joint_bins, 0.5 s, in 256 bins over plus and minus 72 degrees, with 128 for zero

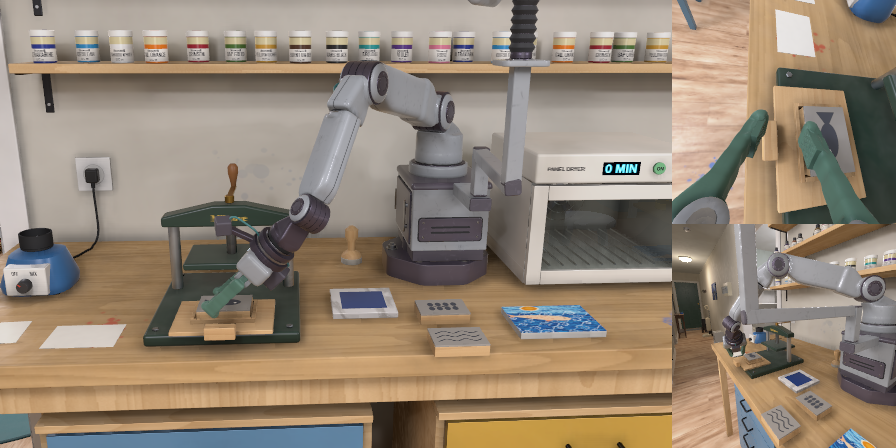R joints -56 71 73 111 -47 -57, 429 368 90, 67 -22 -71, -25 -97 7, 35. Camera 302 1317 491, -6 -96 -28, -100 6 0

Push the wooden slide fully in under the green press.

127 149 86 159 116 108 0
